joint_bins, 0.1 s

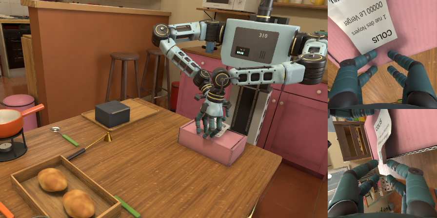R joints 84 47 -131 131 -22 -30 -86, 362 -2 108, 42 74 -53, -26 -46 -85, 14, tips 19 -15 131, 19 15 131, -19 15 131, -19 -14 131. L joints 79 10 -96 71 79 -74 -55, 520 -8 92, 9 -5 -100, 47 88 0, 19, tips 19 17 131, 19 -18 131, -19 -18 131, -19 19 131. Torso joints 691. Base. Camera 1305 266 521, -79 -47 -39, -55 83 10

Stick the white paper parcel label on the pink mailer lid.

128 128 128 128 128 128 128 32 128 128 128 128 128 128 128 128 128 128 128 128 130 129 129 131 129 125 129 82 128 128 128 128 128 128 128 128 128 128 128 128 128 128 128 128
